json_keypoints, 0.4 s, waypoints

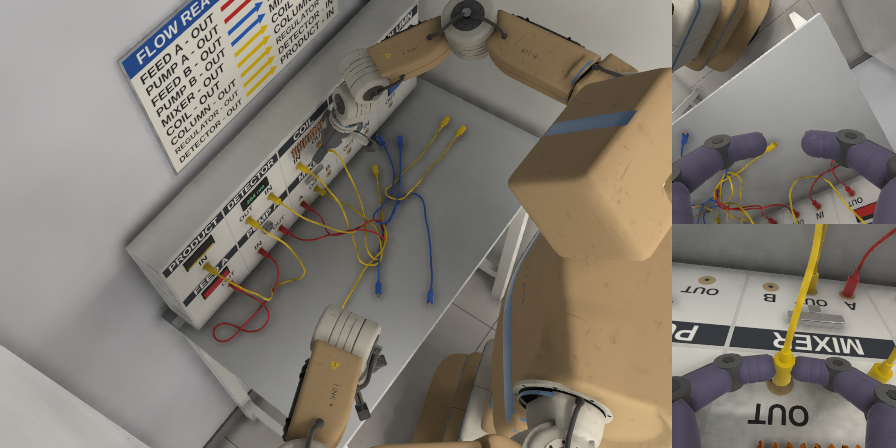R 566 -295 170, 38 -8 -92, 22 98 1, 8, tips 0 -13 130, 0 11 130. L 333 181 232, 9 -11 -99, 77 64 0, 22, tips 0 20 130, 0 -19 131. Base. Camera 134 492 1390, 25 -44 -86, -93 -35 -9
{"right": {"points": [521.1, -285.5, 281.2, 563.1, -308.1, 170.2, 569.1, -281.1, 170.4], "thumb": [0.0, -12.9, 129.6], "index": [0.0, 11.3, 129.9]}, "left": {"points": [322.0, 193.6, 350.4, 349.3, 194.2, 231.6, 317.2, 167.3, 231.5], "thumb": [0.0, 19.5, 129.7], "index": [0.0, -19.0, 130.8]}, "base": [0.0, 0.0, 0.000]}

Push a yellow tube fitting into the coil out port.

{"right": {"points": [524.4, -286.6, 281.4, 567.6, -305.6, 170.6, 571.9, -286.1, 170.8], "thumb": [0.0, 6.2, 115.6], "index": [0.0, -14.6, 110.9]}, "left": {"points": [322.6, 193.4, 350.1, 349.9, 194.1, 231.4, 317.6, 167.1, 231.3], "thumb": [0.0, 20.2, 129.9], "index": [0.0, -18.8, 130.7]}}
